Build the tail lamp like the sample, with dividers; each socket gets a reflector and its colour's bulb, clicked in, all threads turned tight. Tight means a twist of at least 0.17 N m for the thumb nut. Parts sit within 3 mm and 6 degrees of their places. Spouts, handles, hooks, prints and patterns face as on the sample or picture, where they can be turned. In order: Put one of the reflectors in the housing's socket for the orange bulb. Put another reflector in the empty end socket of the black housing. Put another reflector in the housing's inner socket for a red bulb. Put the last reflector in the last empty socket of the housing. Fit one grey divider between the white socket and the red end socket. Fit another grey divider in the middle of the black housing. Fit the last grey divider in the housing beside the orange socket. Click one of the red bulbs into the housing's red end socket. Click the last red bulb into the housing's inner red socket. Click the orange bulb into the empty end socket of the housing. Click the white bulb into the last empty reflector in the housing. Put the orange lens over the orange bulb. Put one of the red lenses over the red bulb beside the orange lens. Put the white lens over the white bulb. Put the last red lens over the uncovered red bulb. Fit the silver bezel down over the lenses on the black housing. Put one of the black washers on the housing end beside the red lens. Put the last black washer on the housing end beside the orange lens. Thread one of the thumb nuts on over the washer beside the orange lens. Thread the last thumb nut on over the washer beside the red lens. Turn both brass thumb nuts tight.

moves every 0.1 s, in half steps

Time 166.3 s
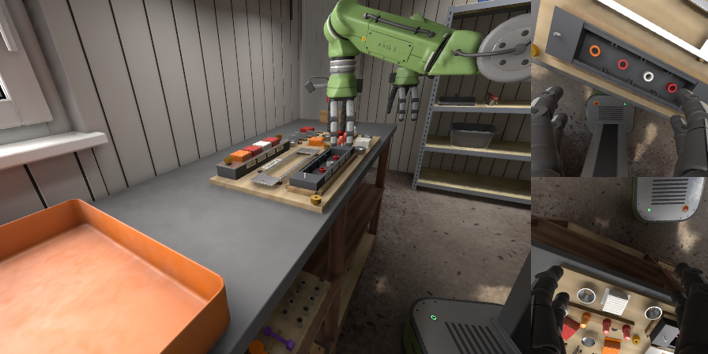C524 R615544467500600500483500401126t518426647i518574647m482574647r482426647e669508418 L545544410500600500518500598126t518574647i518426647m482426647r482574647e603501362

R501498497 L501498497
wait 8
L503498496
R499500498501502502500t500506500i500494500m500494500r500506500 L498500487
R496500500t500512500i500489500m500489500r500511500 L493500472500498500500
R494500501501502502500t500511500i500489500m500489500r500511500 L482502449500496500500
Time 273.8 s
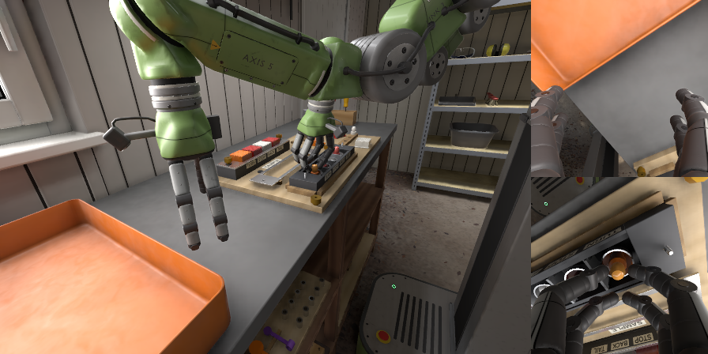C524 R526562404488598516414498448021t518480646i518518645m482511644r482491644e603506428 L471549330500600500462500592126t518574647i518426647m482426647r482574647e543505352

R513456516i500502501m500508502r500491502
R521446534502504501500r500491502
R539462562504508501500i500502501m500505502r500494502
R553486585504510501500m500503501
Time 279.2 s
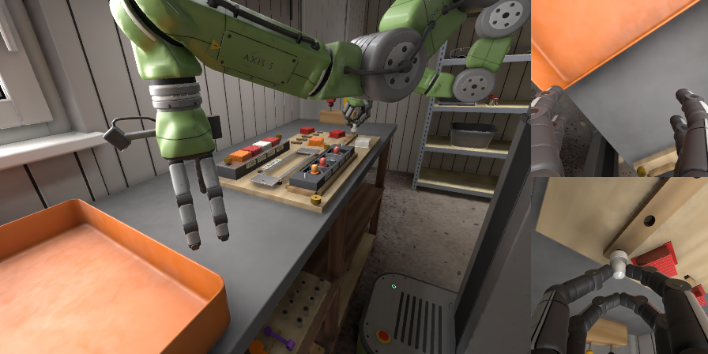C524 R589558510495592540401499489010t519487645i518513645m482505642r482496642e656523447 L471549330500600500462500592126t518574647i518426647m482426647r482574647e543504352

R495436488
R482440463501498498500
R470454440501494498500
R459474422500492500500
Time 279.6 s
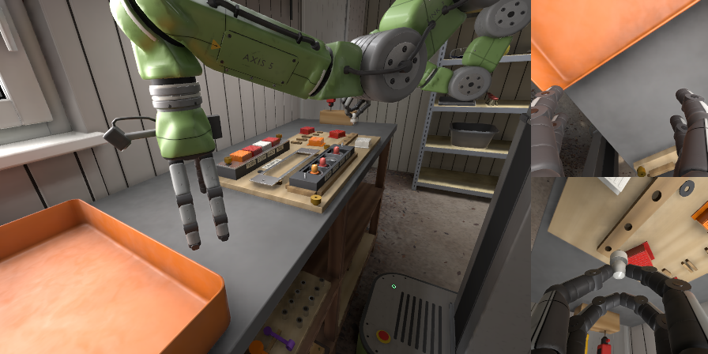C524 R584546500494591540401499486010t519487645i518513645m482505642r482496642e653521449 L471549330500600500462500592126t518574647i518426647m482426647r482574647e543504352

R452492411499492502500
R450500407500492500500
R450502407500490500500
R450502407497490500500
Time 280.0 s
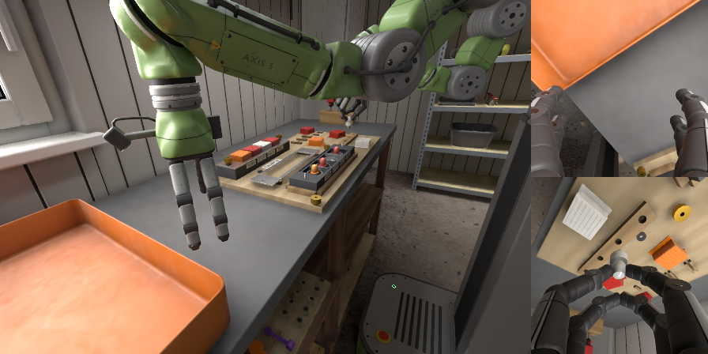C524 R573546480491591540402500480010t519487645i518513645m482505642r482496642e649521451 L471549330500600500462500592126t518574647i518426647m482426647r482574647e543504352

R449500406497492500500
R449500406499492502500
R450500407499490502500
R450498407497490500500
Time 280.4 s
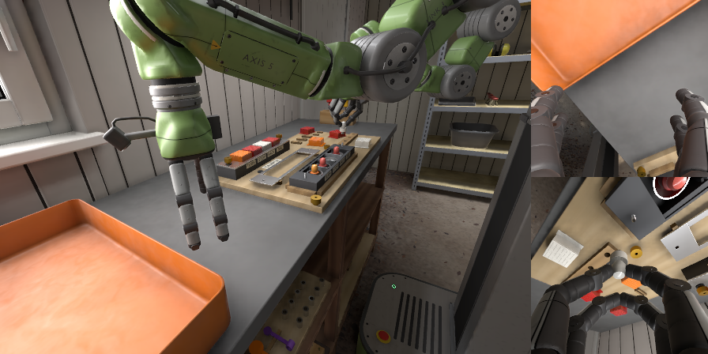C524 R561546460489591540404500474010t519487645i518513645m482505642r482496642e639520449 L471549330500600500462500592126t518574647i518426647m482426647r482574647e543504352

R449498406498490499500
R450500407500490500500
R452502409499490502500
R454506413499490502500t499532481i501455467m500465473r500535473
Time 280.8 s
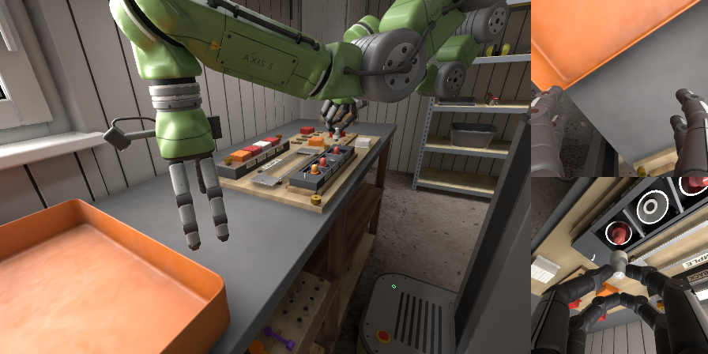C524 R550546439486591539406500467010t519487645i518513645m482505642r482496642e627517442 L471549330500600500462500592126t518574647i518426647m482426647r482574647e543505352

R458516419499492502500i501455467
R470534443i501455467
R482548466497496500500i501455467
R495544485497498500500i501455467
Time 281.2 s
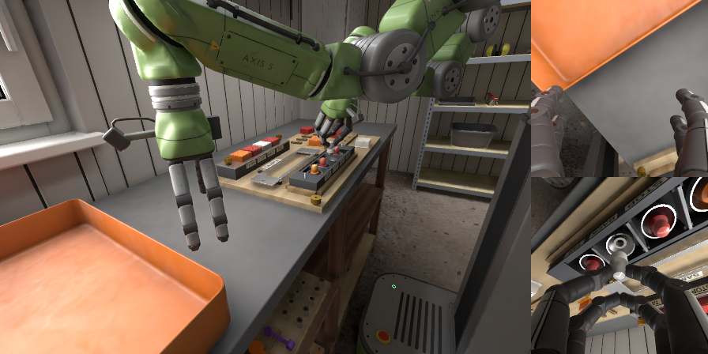C524 R544553428486591539407500464010t518487645i518513645m482505642r482496642e620516437 L471549330500600500462500592126t518574647i518426647m482426647r482574647e543505352

R501532496i501456467
R503516503i501456467
R503504503i501456467
Ri501456467
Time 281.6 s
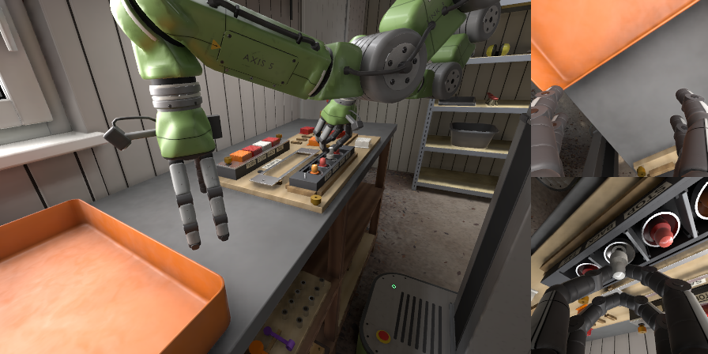C524 R543558428485591538407500464010t518487645i518513645m482505642r482496642e621517437 L471549330500600500462500592126t518574647i518426647m482426647r482574647e543505352

Ri501456467
R502500501i501456467
R502504501i501456467
R502508501i501456467
R503510503i501456467
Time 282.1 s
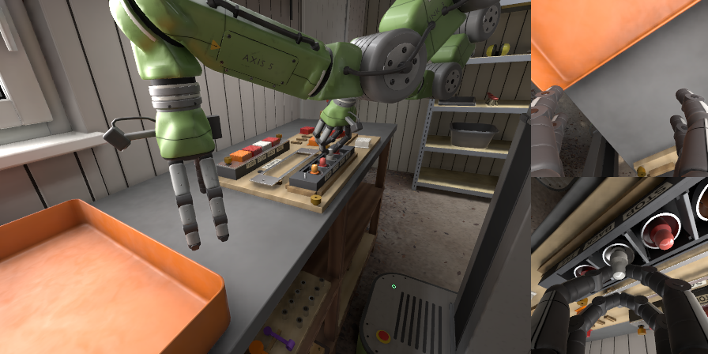C524 R543559428485591538407500464010t518487645i518513645m482505642r482496642e621517437 L471549330500600500462500592126t518574647i518426647m482426647r482574647e543505352

R503510503i501456467
R502510501
R503508500
R503508500
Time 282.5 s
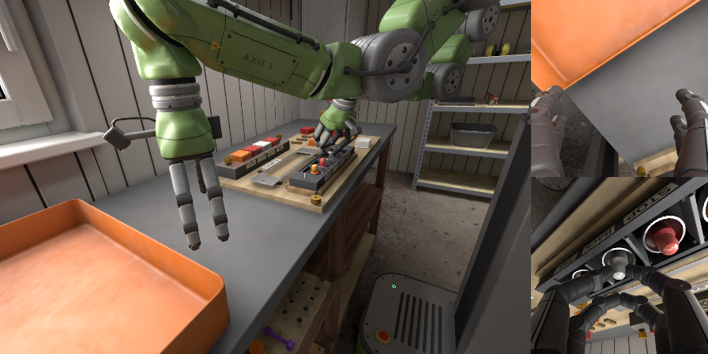C524 R543561428485591538407500464010t518487645i518513645m482505642r482496642e621518437 L471549330500600500462500592126t518574647i518426647m482426647r482574647e543505352

R504510501
R506514502
R506518502
R506522502i501455467m500464472r500536472
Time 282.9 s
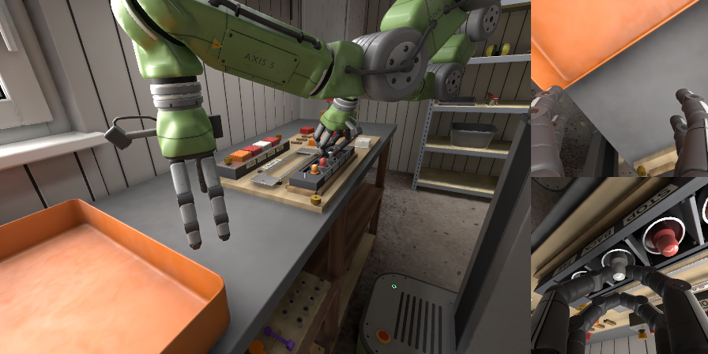C524 R543561428484591537407499464010t517487645i518513645m482505642r482496642e621518437 L471549330500600500462500592126t518574647i518426647m482426647r482574647e543504352

R506526502
R506530505
R500500500500500500500
R502498501
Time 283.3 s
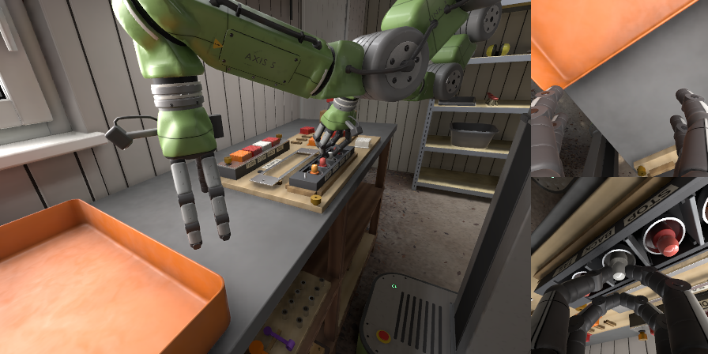C524 R543561428485592537407499464010t517486645i518512645m482505642r482496642e621518437 L471549331500600500462500592126t518574647i518426647m482426647r482574647e543504352

Rt501532480
hold
hold
hold
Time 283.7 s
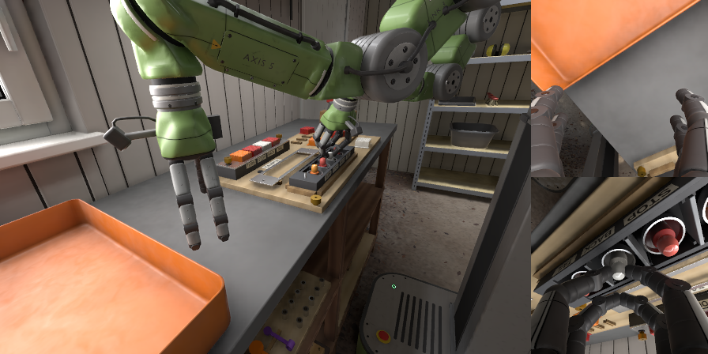C524 R543561428484592537407499464010t518486645i518512645m482505642r482496642e621518437 L471549330500600500462500592126t518574647i518426647m482426647r482574647e543505352

R504502501501500498500t501530482i500459471m500467475r500533475
R504504501t500515494i500479490m500483491r500517491
Rt500499500i500499500m500499500r500501500
R504502501t500499500i500501500m500501500r500499500
Rt500499500i500501500m500501500r500499500
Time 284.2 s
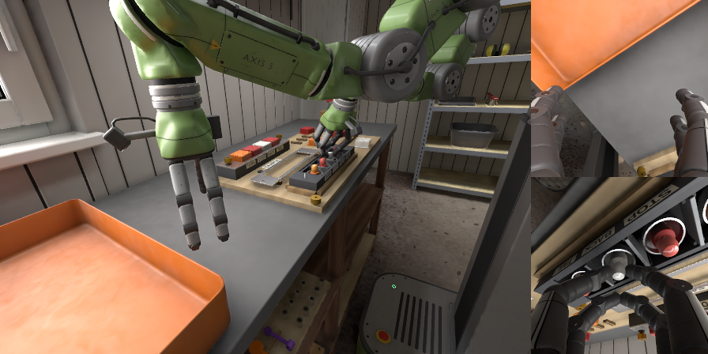C524 R543561428485592537407500463014t518484645i518514645m482507643r482494643e621518437 L471549330500600500462500592126t518574647i518426647m482426647r482574647e543505352

R503504503t500499500i500501500m500501499r500499499
R503502503t500497500i500503500m500503500r500497500
R503494500t500488501i500511501m500514502r500485502
R503482500t501483501i500518501m500522503r500478503
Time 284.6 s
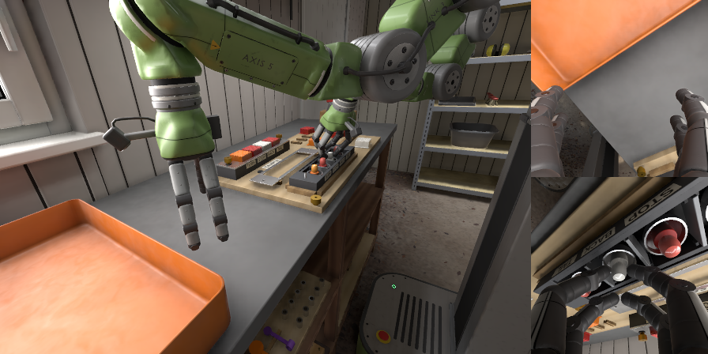C524 R543562428485592538407500464019t518482645i518517646m482509643r482492643e621518437 L471549330500600500462500592126t518574647i518426647m482426647r482574647e543505352

R505472504t501483501i500518501m500523503r500476503
R505462522497494500500t501491500i500512500m500517502r500483502
R505458544494488498500
R505470568490478494500
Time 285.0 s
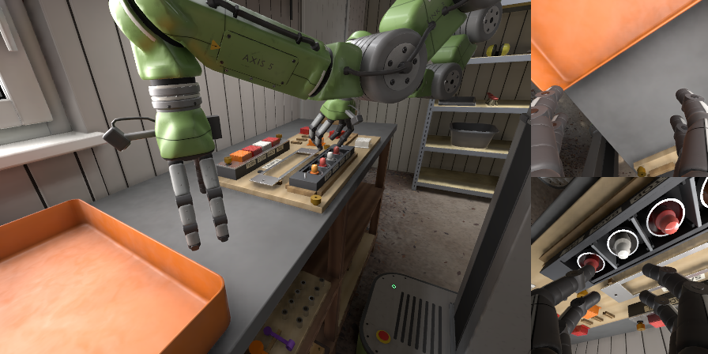C524 R543554432484592535409499459055t519464646i518535646m482534646r482466647e622518439 L471549330500600500462500592126t518574647i518426647m482426647r482574647e543505352

R507488587487470491500m500502500r500498500
R507498596484468491500
R507500593485468490500
R507498593486466488500
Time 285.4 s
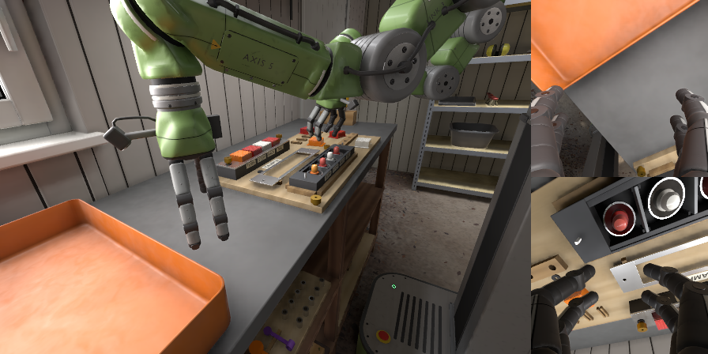C524 R544553452484597519421499439055t519464646i518536646m482535647r482465647e626519448 L471549331500600500462500592126t518574647i518426647m482426647r482574647e543505352

R507498593488466487500
R506500592488468487500
R506500592489468485500
R507502593489466485500
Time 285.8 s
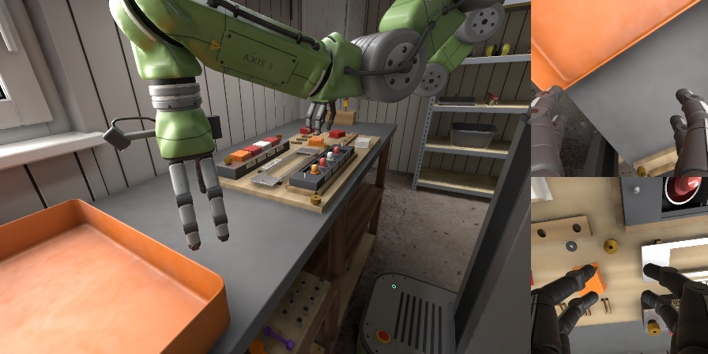C524 R545553469490599508436499423055t519464646i518536646m482535647r482465647e623517455 L471549330500600500462500592126t518574647i518426647m482426647r482574647e543504352

R505506589489468485500
R505524571494476489500
R504542548498486493500
R503542524
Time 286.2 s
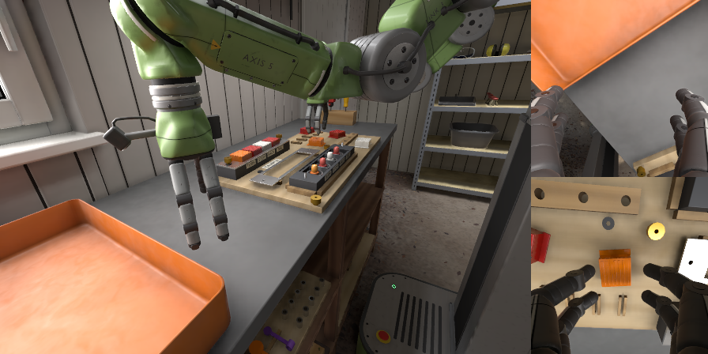C524 R546559487500600499453499412055t519464646i518536646m482535647r482465647e617514462 L471549331500600500462500592126t518574647i518426647m482426647r482574647e543505352

R505530507
R504516501502500501500
hold
R503500500
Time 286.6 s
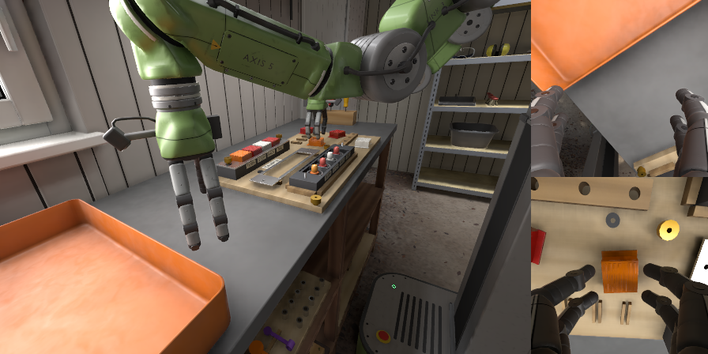C524 R546563488500600500454500411055t519464646i518536646m482535647r482465647e618515462 L471549330500600500462500592126t518574647i518426647m482426647r482574647e543505352

hold
hold
hold
R503506500
R503512500
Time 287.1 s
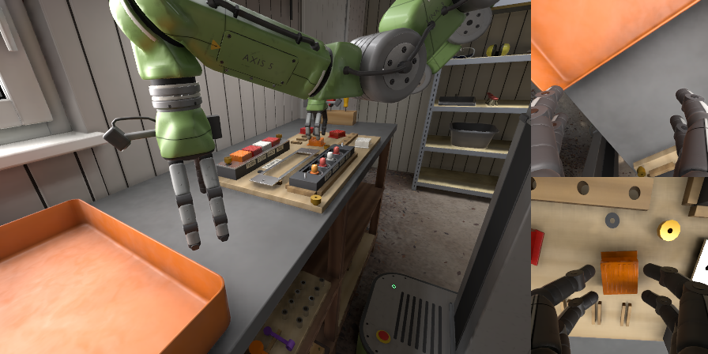C524 R546564488500600500454500411055t519464646i518536646m482535647r482465647e618515462 L471549330500600500462500592126t518574647i518426647m482426647r482574647e543505352

R503516500
R503518500
R503518500500500500500
R502514501
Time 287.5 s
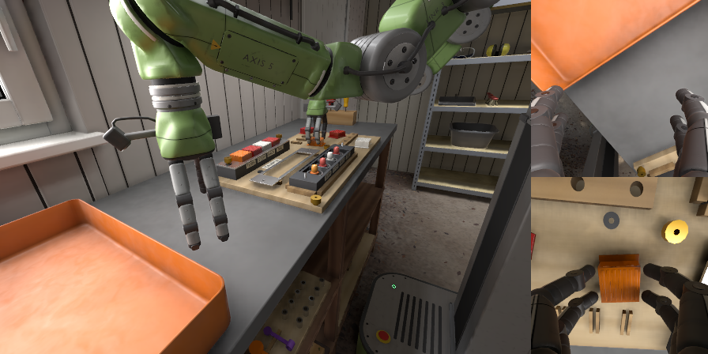C524 R546568488500600500454500411055t519464646i518536646m482535647r482465647e618516462 L471549330500600500462500592126t518574647i518426647m482426647r482574647e543505352

hold
R503502500
hold
hold
Rt500502500i500497500m500497500r500503500
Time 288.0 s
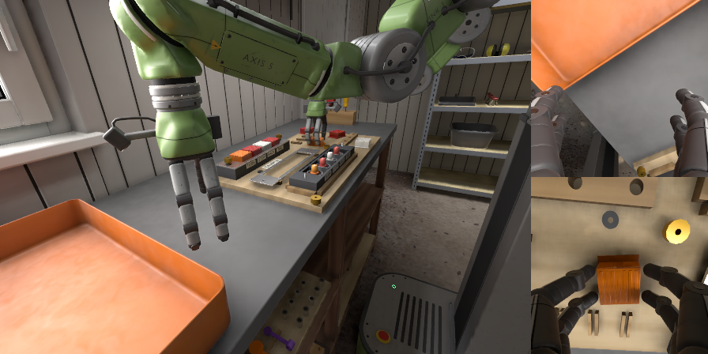C524 R546569488500600500454500411055t519464646i518536646m482535647r482465647e618516462 L471549330500600500462500592126t518574647i518426647m482426647r482574647e543505352

Rt500505500i500495500m500495500r500505500
hold
Rt500504500i500495500m500495500r500505500
Rt500504500i500495500m500495500r500505500
Rt500501500i500498500m500497500r500503500
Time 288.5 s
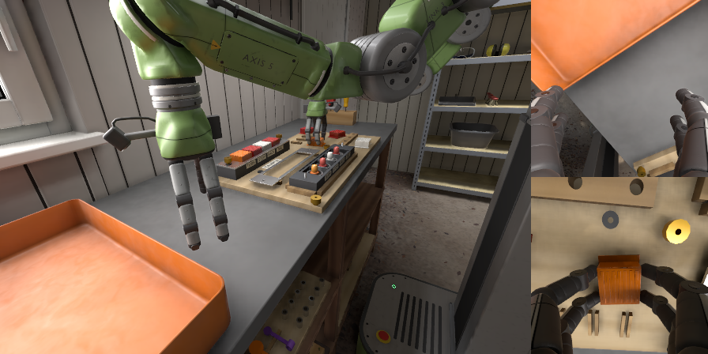C524 R546569488500600500454500411045t519469646i518531646m482530647r482470647e618516462 L471549330500600500462500592126t518574647i518426647m482426647r482574647e543505352

Rt500506499i500492498m500491498r500509498
Rt500510497i500485496m500485496r500515496
Rt500512497i500483495m500482495r500518495
Ri500484496
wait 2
R503486500
R503472500
R501450496
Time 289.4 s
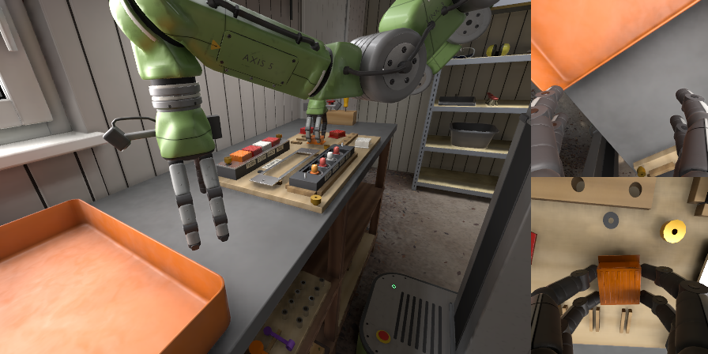C524 R546566487500600500454500411044t519470646i518530646m482530646r482470646e618516462 L471549330500600500462500592126t518574647i518426647m482426647r482574647e543505352

R499434486
R494434461
R489446433500502500500
R483468412500504500500
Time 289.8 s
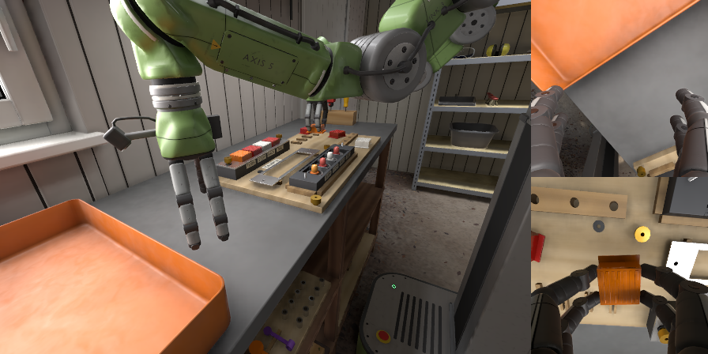C524 R544553479499600500453500412044t519470646i518530646m482530646r482470646e616513460 L471549331500600500462500592126t518574647i518426647m482426647r482574647e543505352

R481488399498504499500
R479496395498504499500
R481498394498504499500
R482498395500504500500
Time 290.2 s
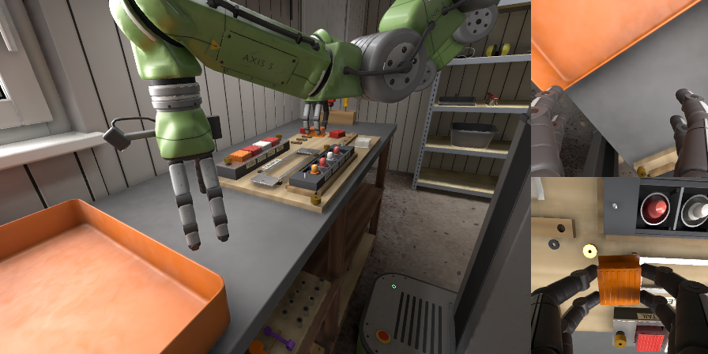C524 R540552456500600500450501413044t519470646i518530646m482530646r482470646e613512453 L471549330500600500462500592126t518574647i518426647m482426647r482574647e543505352

R481498396499504502500
R482500395
R482498392497504500500
R481498394499504502500
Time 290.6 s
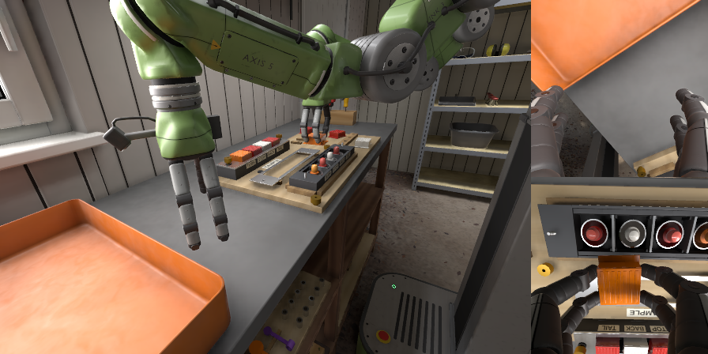C524 R535552433501600500448501415044t519470646i518530646m482530646r482470646e608511444 L471549330500600500462500592126t518574647i518426647m482426647r482574647e543505352

R481498396499504502500
R481496394499504502500
R481500396499504502500
R485514413
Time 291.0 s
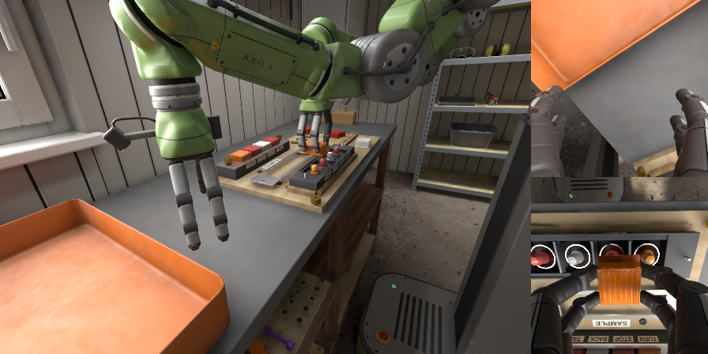C524 R530552410500600501445501416044t519470646i518530646m482530646r482470646e601506434 L471549330500600500462500592126t518574647i518426647m482426647r482574647e543505352

R489528436497502500500
R496532465
R501528490
R503516503
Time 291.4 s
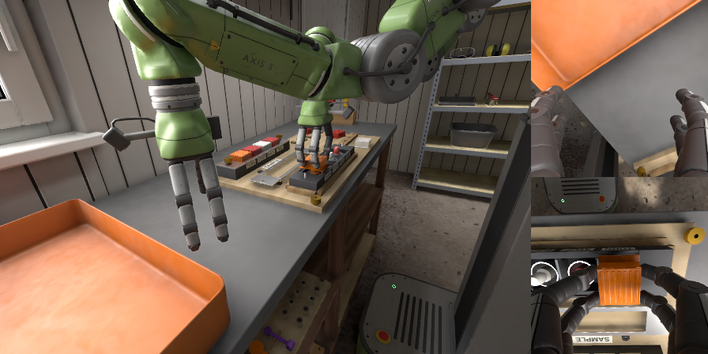C524 R528558400501600500444501417044t519470646i518530646m482530646r482470646e599504430 L471549330500600500462500592126t518574647i518426647m482426647r482574647e543505352

hold
R503498503499500502500
R503498500
R503500500
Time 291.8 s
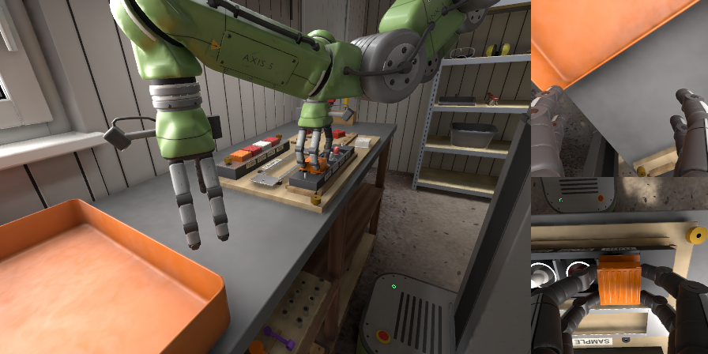C524 R528559400500600499444500417044t519470646i518530646m482530646r482470646e599505430 L471549330500600500462500592126t518574647i518426647m482426647r482574647e543505352

R503502500
R503506503500500503500
R503506503
R503506503
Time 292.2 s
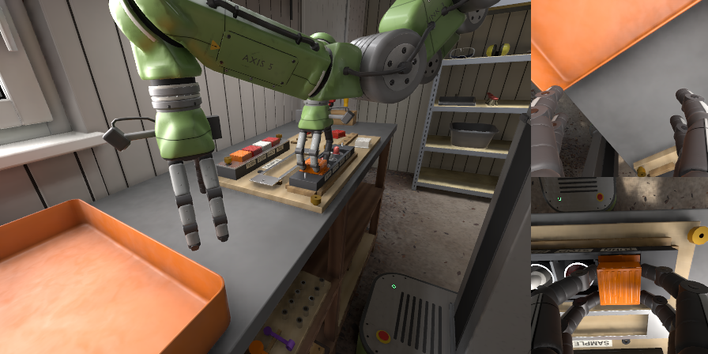C524 R528561401499600500444499417044t519470646i518530646m482530646r482470646e600506430 L471549330500600500462500592126t518574647i518426647m482426647r482574647e543505352

hold
hold
R503500500t500508498i500488497m500488497r500513497
Rt500503499i500496499m500496499r500504499
Rt500499500i500501500m500501500r500499500
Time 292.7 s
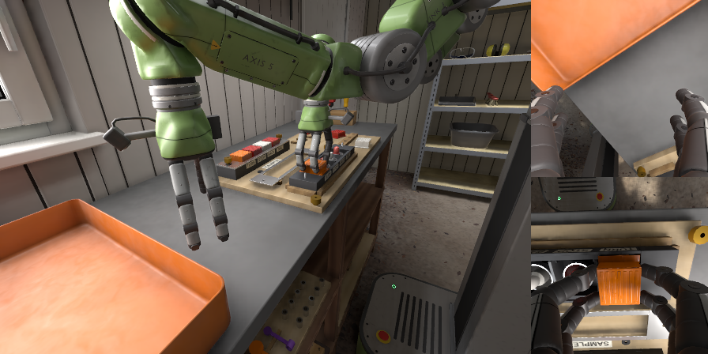C524 R528561400499600500444499417045t519470646i518531646m482531646r482470646e600505430 L471549330500600500462500592126t518574647i518426647m482426647r482574647e543505352

R503498500t500499500i500501500m500501500r500499500
R503496500t500498500i500502500m500502500r500498500
R504492501t500498500i500502500m500502500r500498500
R504482501t500496500i500504500m500503500r500496500
R503472505t500497500i500503500m500503500
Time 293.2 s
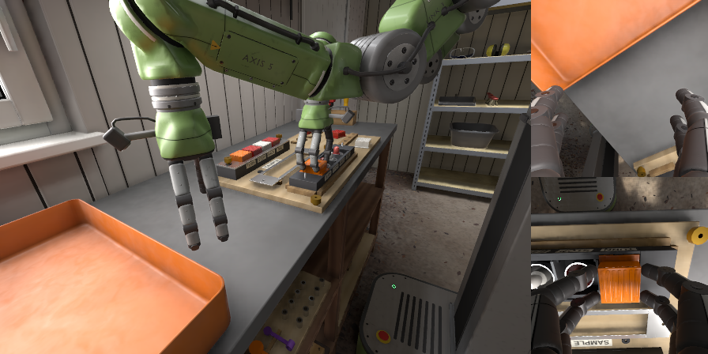C524 R528560400499600499444499417050t519467646i518533646m482533646r482467646e600505430 L471549330500600500462500592126t518574647i518426647m482426647r482574647e543505352

R505462522
R508456543
R511470573501504498500
R514490597
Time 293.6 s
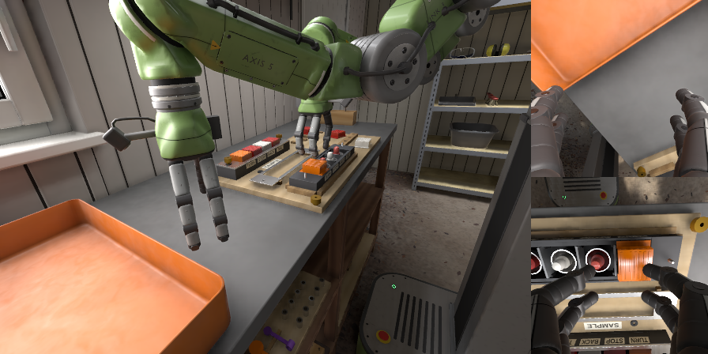C524 R529552410499600500444499417054t519465646i518535646m482535646r482465646e601507434 L471549330500600500462500592126t518574647i518426647m482426647r482574647e543505352

R517500609501504498500
R517500609500506500500
R515498608500506500500
R517498607501506498500
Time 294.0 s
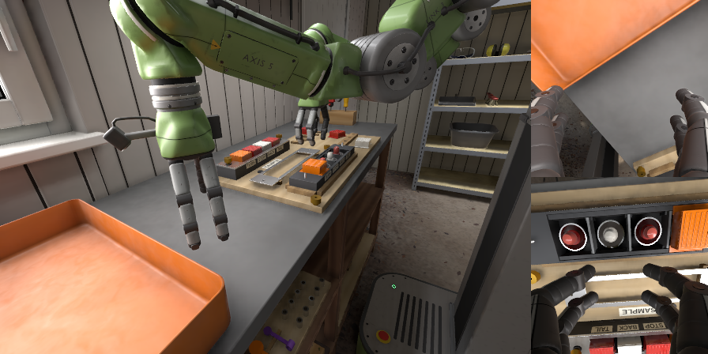C524 R532552430499600499441498419054t519465646i518535646m482535646r482465646e606511445 L471549331500600500462500592126t518574647i518426647m482426647r482574647e543505352

R517500607
R515500608503504500500
R515498608503506500500
R517498607501506498500
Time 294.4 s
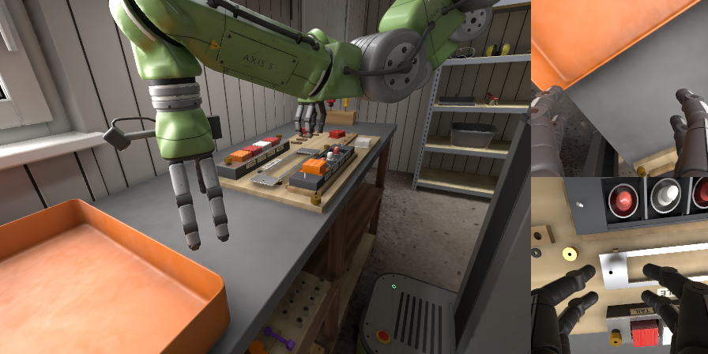C524 R535552457499600500438499422054t519465646i518535646m482535646r482465646e609512453 L471549330500600500462500592126t518574647i518426647m482426647r482574647e543505352

R517500607500504500500
R515500608502504501500
R517498607503506500500
R517498607
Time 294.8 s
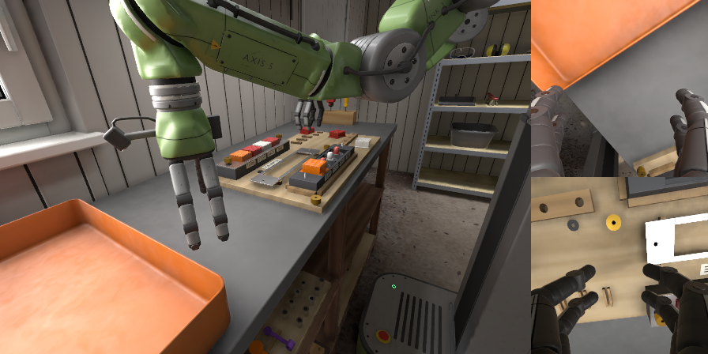C524 R538552480499600500435499424054t519465646i518535646m482535646r482465646e610511461 L471549330500600500462500592126t518574647i518426647m482426647r482574647e543505352

R517498607500504500500
R517498607500506500500
R515498608502506501500
R515498608503506500500
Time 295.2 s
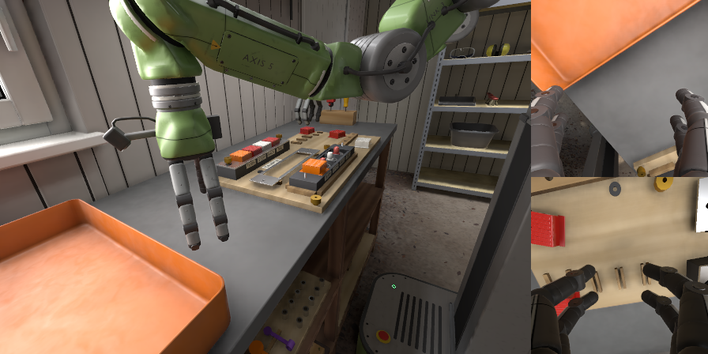C524 R541552504499600499432499427054t519465646i518535646m482535646r482465646e608508471 L471549330500600500462500592126t518574647i518426647m482426647r482574647e543505352

R517498607
R515500605502504501500
R515504602502506501500
R516510595
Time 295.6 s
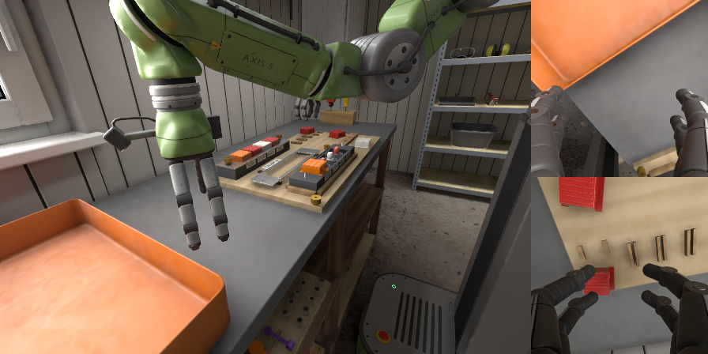C524 R543553527500600499429499429054t519465646i518535646m482535646r482465646e606503483 L471549330500600500462500592126t518574647i518426647m482426647r482574647e543505352

R514530570502504501500
R509546542
R504544520
R503530505
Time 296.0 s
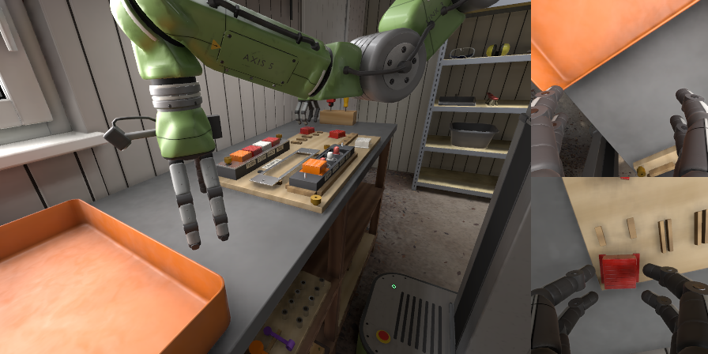C524 R545561538500600499428499430054t519465646i518535646m482535646r482465646e605500489 L471549331500600500462500592126t518574647i518426647m482426647r482574647e543505352

R501514498
R503504497
hold
hold
